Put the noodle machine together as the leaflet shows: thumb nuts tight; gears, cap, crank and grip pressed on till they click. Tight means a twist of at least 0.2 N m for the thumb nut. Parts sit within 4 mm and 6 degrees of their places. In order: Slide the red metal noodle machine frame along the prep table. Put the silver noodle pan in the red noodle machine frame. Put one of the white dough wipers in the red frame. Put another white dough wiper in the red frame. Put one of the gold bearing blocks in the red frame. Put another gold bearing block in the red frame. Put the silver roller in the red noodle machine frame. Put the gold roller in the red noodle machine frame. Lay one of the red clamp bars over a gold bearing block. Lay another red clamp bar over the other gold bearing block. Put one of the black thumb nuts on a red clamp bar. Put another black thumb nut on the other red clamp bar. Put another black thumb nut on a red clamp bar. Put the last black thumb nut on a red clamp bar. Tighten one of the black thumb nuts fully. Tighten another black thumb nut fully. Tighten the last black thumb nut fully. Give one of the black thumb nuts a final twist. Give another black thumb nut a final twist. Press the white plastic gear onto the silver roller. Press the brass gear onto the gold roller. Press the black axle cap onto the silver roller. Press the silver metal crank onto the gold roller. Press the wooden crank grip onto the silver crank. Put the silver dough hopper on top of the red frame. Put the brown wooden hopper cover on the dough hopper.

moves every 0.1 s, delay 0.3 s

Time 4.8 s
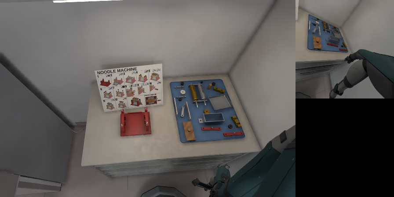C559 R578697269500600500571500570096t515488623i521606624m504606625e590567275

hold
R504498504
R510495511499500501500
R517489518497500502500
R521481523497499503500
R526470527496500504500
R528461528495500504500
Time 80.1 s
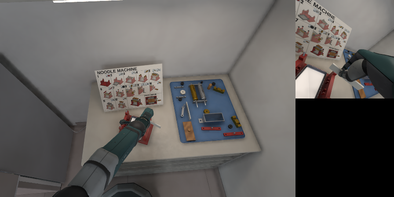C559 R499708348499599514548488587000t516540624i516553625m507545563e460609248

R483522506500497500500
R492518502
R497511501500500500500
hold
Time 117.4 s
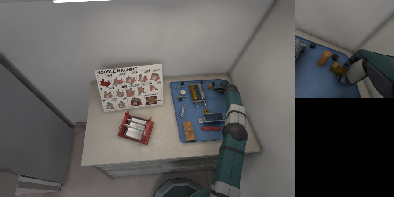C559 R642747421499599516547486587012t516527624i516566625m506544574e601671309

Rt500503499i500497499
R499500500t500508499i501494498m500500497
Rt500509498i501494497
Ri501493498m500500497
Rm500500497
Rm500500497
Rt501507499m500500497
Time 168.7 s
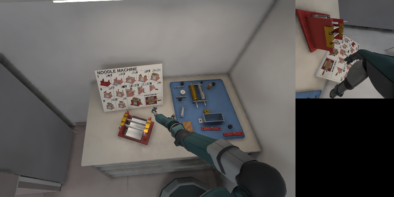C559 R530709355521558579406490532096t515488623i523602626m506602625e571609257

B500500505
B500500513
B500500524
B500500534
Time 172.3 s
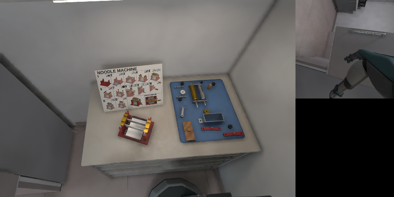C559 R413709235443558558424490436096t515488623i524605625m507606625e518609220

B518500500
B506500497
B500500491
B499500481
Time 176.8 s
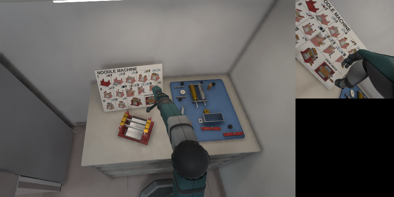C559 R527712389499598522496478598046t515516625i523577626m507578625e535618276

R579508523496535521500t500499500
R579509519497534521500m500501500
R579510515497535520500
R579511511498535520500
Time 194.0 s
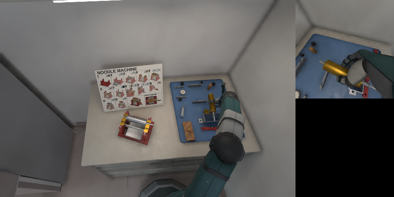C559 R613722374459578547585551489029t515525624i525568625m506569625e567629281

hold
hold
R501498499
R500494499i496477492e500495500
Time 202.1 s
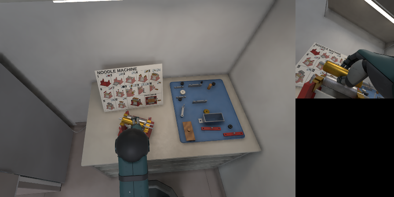C559 R486716342479553582524421557029t514523624i523567625m506567625e494621286

R500499500
hold
hold
R499501501501500500500
R498503502
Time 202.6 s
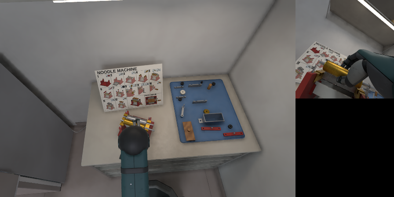C559 R486718342479552583523420556029t514523624i523567625m506567625e494625289

R498504502
R499505501500500500500
hold
hold
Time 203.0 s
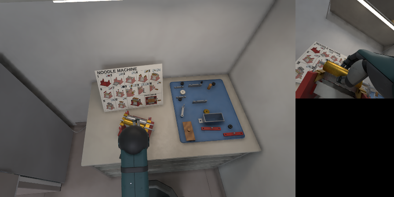C559 R486719343479551583523420555029t514523624i523567625m506567625e494627290

R502499499498500500500
R504499498497501501500
hold
hold
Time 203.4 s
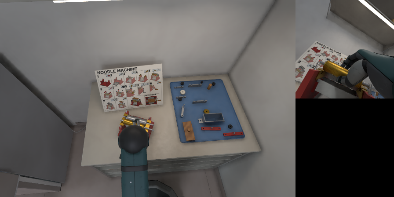C559 R486720343479553582523421557029t514523624i523567625m506567625e494628290

R500502500
R499505500
R499507499
R499507499
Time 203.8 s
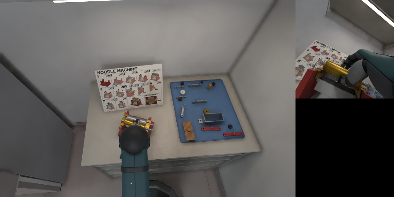C559 R487720343479553582524422557029t514523624i523567625m506567625e494627290

R500507500
R500506500501500499500
R500505500
R499504499
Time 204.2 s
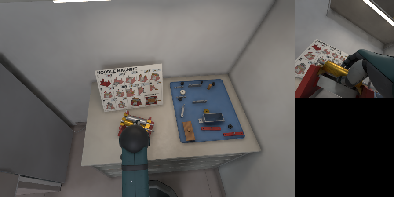C559 R486724343479553582524422557029t514523624i523567625m506567625e494631292

R500503500
hold
hold
Rt504522494i499489497m500490497
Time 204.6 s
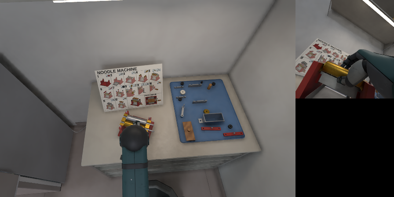C559 R486725343479553582523421557029t513523624i523567625m506568625e494633293

Rt500499500i500499500m500499500
Rt500498500i500502500m500502500
Rt500496500i500504500m500504500
Rt501492500i500509500m500509500
Ri500510500m500510500
Rt502497500i500505500m500510500
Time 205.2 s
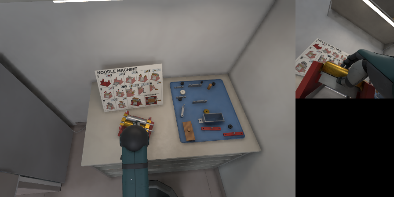C559 R486725343479553582523421557033t513521624i523569626m506570625e494633293

Rt501501500m500505500
R501497495t501503500m500498500
R503492487m500495500
R504486484494501500500
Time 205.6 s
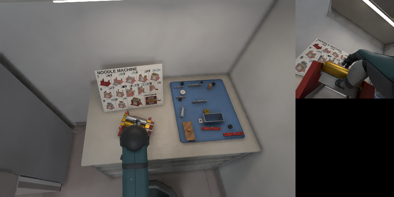C559 R486726343479553582523421557049t514515624i523578626m506581625e494633293

R504482486484501500500
R503479492474501500500
R501479498468500500500
R500479503465500500500
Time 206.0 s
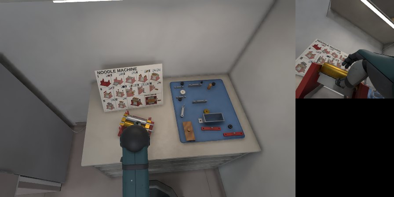C559 R488721337480561577524427564044t515517624i523577626m506576625e495623287

R500481506463500499500
R500482507463500499500
R500485508463500499500
R500489506470500499500
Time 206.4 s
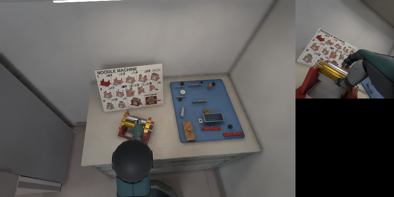C559 R488715337480586547524458588044t515517624i523577626m506576625e495595260

R500494502484500500500
hold
hold
hold
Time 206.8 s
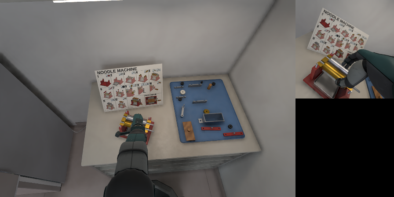C559 R488710338481598504524500597044t515517624i523577626m506576625e495590251

hold
hold
R500501500
hold
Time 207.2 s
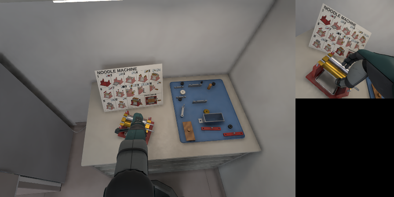C559 R488710338481598503524502597044t515517624i523577626m506576625e495590251

R500501500
hold
hold
hold
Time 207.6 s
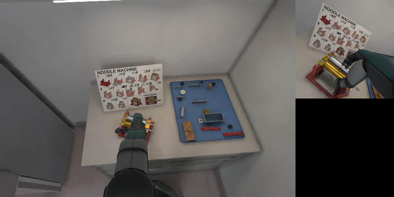C559 R488710338481598503524502597044t515517624i523577626m506576625e495591251

Rt500497501i500504501m500496498
Rt500488501i497514501m499480487
Rt500478500i495521500m499472471
Rt500475498i493522498m500474458
Rt500481498i494516497m501487464
Rm501495482
Rm501498493
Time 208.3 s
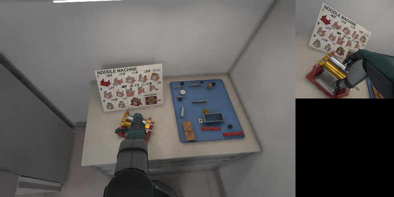C559 R488710338481598503524502597060t515498625i519598626m505548596e495591251

Rm500500497
B499500500
B490500500
B476500500
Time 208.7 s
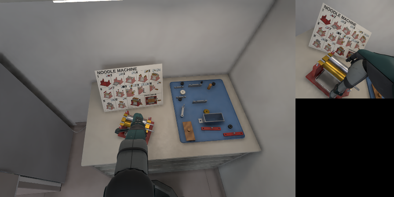C559 R488710338481598503524502597071t515488623i515605624m506543577e495591251

B463500500
B461500500
B469500500
hold
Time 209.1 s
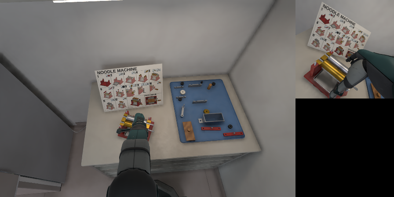C559 R494710338481598503524502597072t515488623i515605624m506544575e504591252

B497500495
B501500486
B500500475
R503500500 B500500465
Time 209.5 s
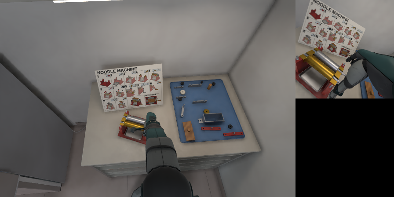C559 R505710338481598503524502597072t515488623i515605624m506544575e512591252

B500500456
R500500500 B501500448
B501500440
B500500433
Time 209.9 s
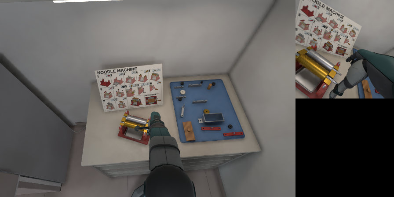C559 R514710340481598505531502595072t515488623i515605624m506544575e515591253

B500500428
R501500500 B500500424
B500500420
B500500416
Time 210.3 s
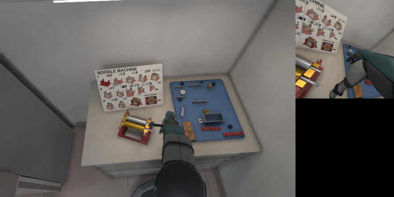C559 R539710340483598508550502586072t515488623i515605624m506544575e522591255

R501500499500500500500 B500500415
B500500415
R500499500 B500500416
B500500419
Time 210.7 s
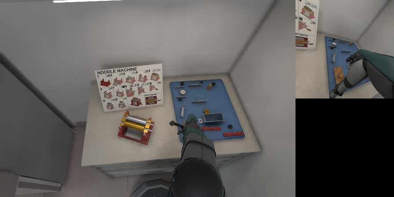C559 R565710335485598512567502574072t515488623i515605624m506544575e531591255

R500500500 B500500422
B500500426
B500500432
B500500439
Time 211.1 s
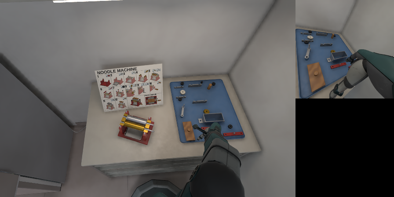C559 R595710320488598515584502554072t515488623i515605624m506544575e540591253

B500500446
R500500500 B500500454
B500500463
R499500500 B500500472
